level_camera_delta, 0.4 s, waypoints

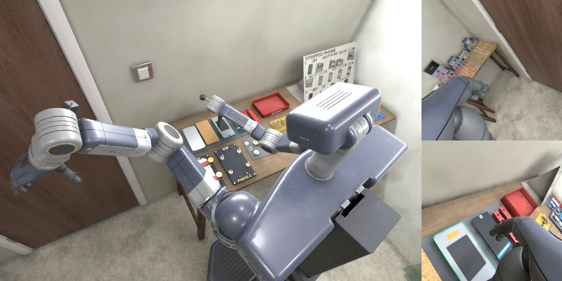R 115 973 874, 0 100 1, 64 -1 76, 84, tips 15 -2 125, 24 96 126, 6 96 126, -10 41 66, -21 39 60. L -370 552 280, 0 100 0, 100 0 3, 96, tips 15 12 123, 21 -106 124, 4 -106 125, -13 -107 122, -28 -104 102. Base. Camera 1919, 3 80 60, 100 -4 0

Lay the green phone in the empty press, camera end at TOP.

R496520510499531501499t500500500i500500500m500500500r500500500l500500500 L499500500 B500500500
